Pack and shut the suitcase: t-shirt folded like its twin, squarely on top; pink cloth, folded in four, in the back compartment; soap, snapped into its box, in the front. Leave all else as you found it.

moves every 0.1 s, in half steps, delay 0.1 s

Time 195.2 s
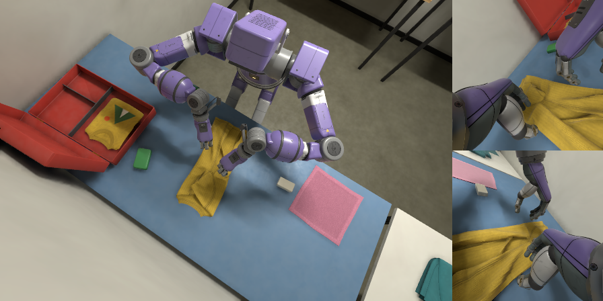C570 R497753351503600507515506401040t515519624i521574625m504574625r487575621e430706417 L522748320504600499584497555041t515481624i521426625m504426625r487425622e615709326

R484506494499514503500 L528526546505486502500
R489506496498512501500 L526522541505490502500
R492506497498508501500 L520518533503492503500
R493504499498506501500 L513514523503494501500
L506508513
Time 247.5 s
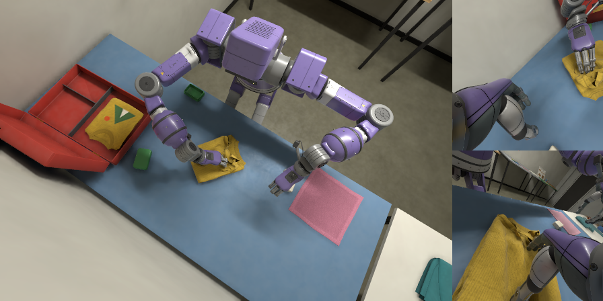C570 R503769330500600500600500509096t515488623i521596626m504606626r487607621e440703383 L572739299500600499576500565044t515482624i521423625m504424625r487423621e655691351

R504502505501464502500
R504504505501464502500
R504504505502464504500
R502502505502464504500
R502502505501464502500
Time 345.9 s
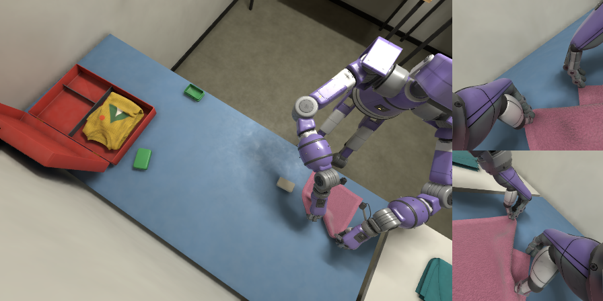C570 R619764277509599511499511401064t515507625i521586626m504586625r487587621e596708369 L643766245490599500569507572000t512460624i521456623m502447626r487453621e736725286

R509514503506470498500
R508522502504472499500
R504526502503476501500
R503522501501484502500
R501514502501492502500
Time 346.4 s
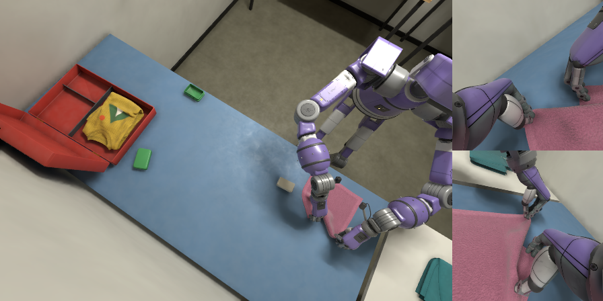C570 R621768278506598517524515404064t515507625i521586626m504586625r487587621e599710366 L643766245490599500569507572000t512460624i521456623m502447626r487453621e736725286

hold
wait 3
R500502500
R500504500
R496504501502506499500
R488504501502516499500
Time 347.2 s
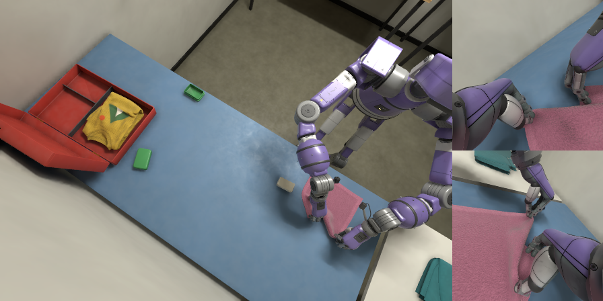C570 R621769278505598517525515404064t515507625i521586626m504586625r487587621e599711365 L643766245490599500569507572000t512460624i521456623m502447626r487453621e736725286

R481504501500524500500
R481504501500528500500
R481504501501530502500m500501501
R481504501503528501500i499500500
R478504500502528499500
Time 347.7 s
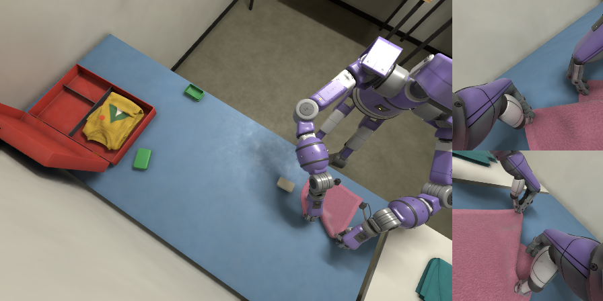C570 R618769278508598516504515401064t515507625i521586626m505586625r487587621e598711367 L643766245490599500569507572000t512460624i521456623m502447626r487453621e736725286

R478506500500530500500m499502501
R478506500500530500500
R480506499503528501500
R479506497503528501500
R479506497503528501500
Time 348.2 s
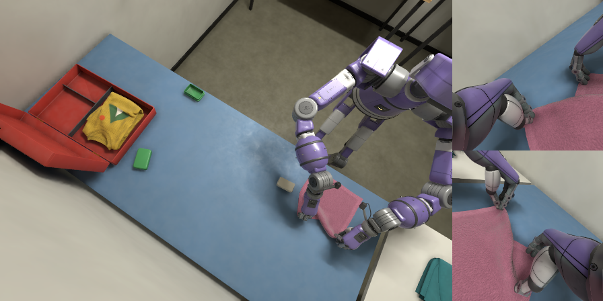C570 R613769278512598513481515403063t515507625i521586626m505585625r487587621e597711368 L643766245490599500569507572000t512460624i521456623m502447626r487453621e736725286

R480506499502530499500
R479506497502530499500m498503501
R479506497500528500500i501500499m498504500
R477508498501528502500
R482508498503524501500
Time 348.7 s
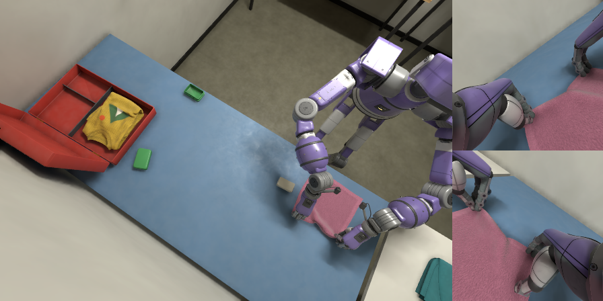C570 R608770277515598509458515411063t515507625i521586625m503585625r487587621e597711368 L643766245490599500569507572000t512460624i521456623m502447626r487453621e736725286

hold
Ri500501501
Rm500504502
Rm500505502
Ri499501500
R498508504498502501500
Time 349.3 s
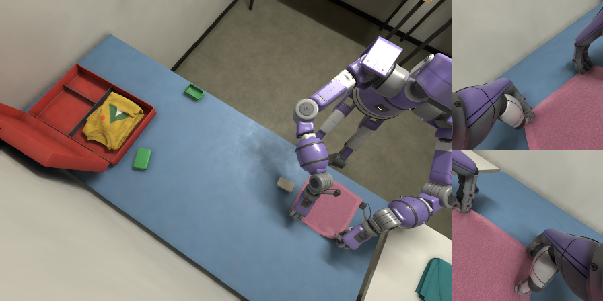C570 R607770276515598509451515414063t515507625i521586626m504585625r487587621e598711367 L643766245490599500569507572000t512460624i521456623m502447626r487453621e736725286

R499510506492502503500
R499512506487502506500
R499512506485502510500m499505501
R499512506487504509500
R501510504489502505500m499505501
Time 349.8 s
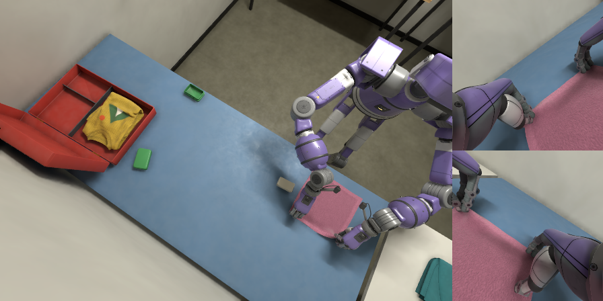C570 R606770277509600499449503414064t515507625i520587625m504587626r487587621e596713371 L643766245490599500569507572000t512460624i521456623m502447626r487453621e736725286

R499508503494502502500
R498508501i501500500m500504500
R500508500
Rm500503500
hold
Rm500502501
Rt499500500
Rt500504500i500495500m500496501r500495500
R502508503m500495500
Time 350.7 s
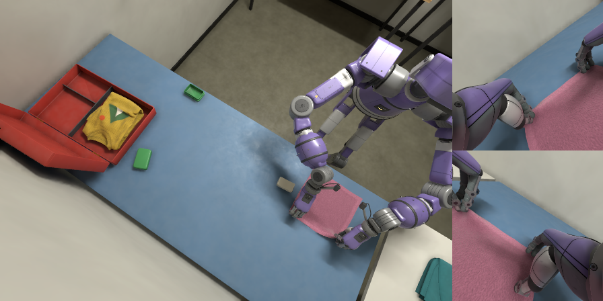C570 R606771277507600494448499415065t515507625i521587625m504588625r487587621e595715374 L643766245490599500569507572000t512460624i521456623m502447626r487453621e736725286

R503508505i500495500r500495500
R504508507t500504500i500495500m500495500r500495500
R503508505t500504500i500495500m500495500r500495500
R503508505t500504500i500495500m500495500r500495500
R504508507t500504500i500495500m500495500r500495500
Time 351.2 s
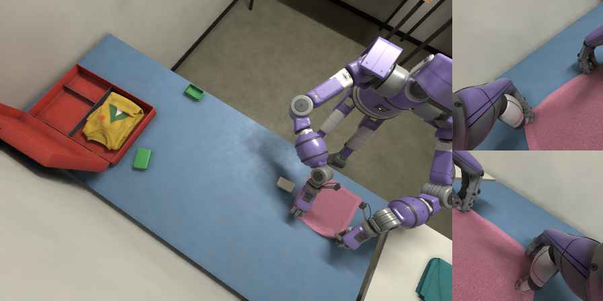C570 R607771278507600494448498415055t515512625i521580625m504584625r487579621e595715374 L643766245490599500569507572000t512460624i521456623m502447626r487453621e736725286

R504508507t500504500i500495500m500495501r500495500
R504510507t500504500i500495500r500495500
R504510507t500504500i500495500m500495501r500495500
R503510508t500504500i500494500m500495500r500495500
R503510508t500505500i500494500m500495500r500495500
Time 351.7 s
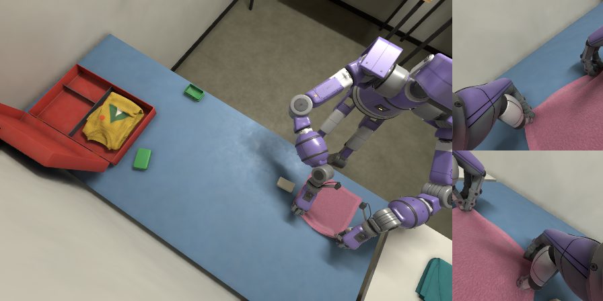C570 R608771279507600494448498415044t515517624i521573626m504578625r487572621e595715375 L643766245490599500569507572000t512460624i521456623m502447626r487453621e736725286

R503510508t500505500i500494500m500495500r500495500
R504508507t500505500i500494500m500496500r500495500
R504510507t500505500i500494500m500496501r500495500
R503510505t500505500i500493500m500496501r500495500
R502508506t500505500i500493500m500496501r500495500
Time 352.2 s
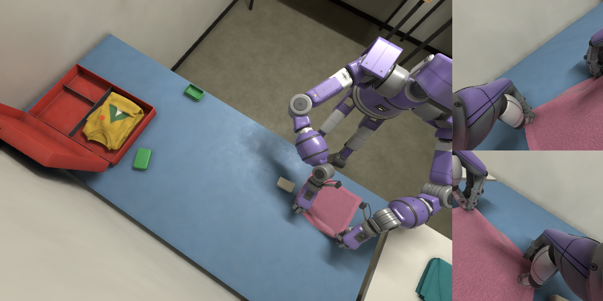C570 R608771280507600494448499415031t515522625i521565626m504571625r487564621e594716376 L643766245490599500569507572000t512460624i521456623m502447626r487453621e736725286

R503510508t500506500i500492499m500495500r500495500
R504510507t500506500i500492499m500495500r500495500
R504510507t500506499i500492499m499496500r500495500
R504510507t500507500i500494500m499496501r500495500
R503510508t500507500i500493500m500496501r500495500
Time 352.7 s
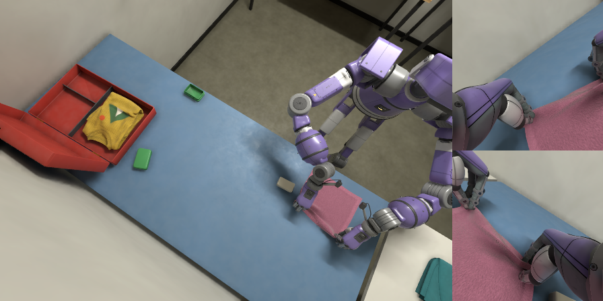C570 R609771281507600494448499415017t515528625i521556626m504563625r487557622e594716377 L643766245490599500569507572000t512460624i521456623m502447626r487453621e736725286

Ri500492499m500496501r500495500
R502510503t500508499i499495498m500495500r500495500
R502510503t500504499m500495500r500494500
Ri499497499m500495500
Rm500495500
